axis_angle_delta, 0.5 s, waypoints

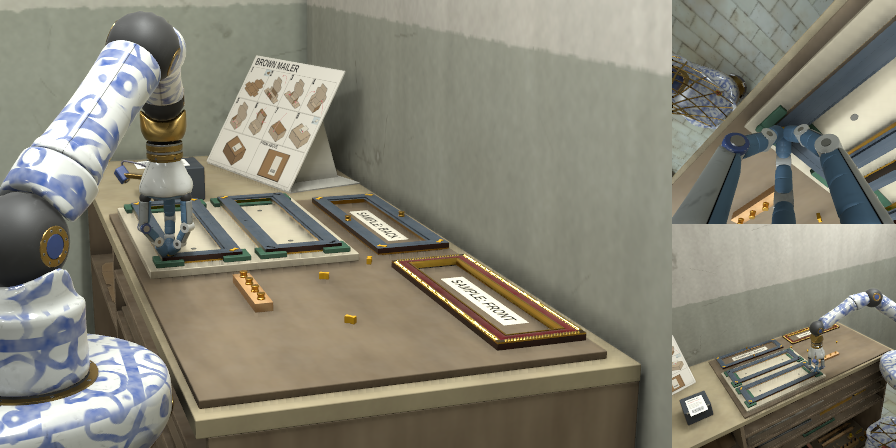R 303 512 56, 1 1 -100, 96 28 1, 0, tips 0 -9 146, 6 3 147, -5 2 145. Base. Camera 47 -1295 554, 28 93 -25, 96 -29 0

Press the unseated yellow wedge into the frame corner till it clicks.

position: -0.1 0.0 0.4; rotation: -0.72 0.68 0.15 0.6; gripper: 1.2; thumb: 0.0 -1.0 0.0; index: 0.8 0.5 -0.1; middle: -1.0 0.6 0.1
base: 0.0 0.0 0.0
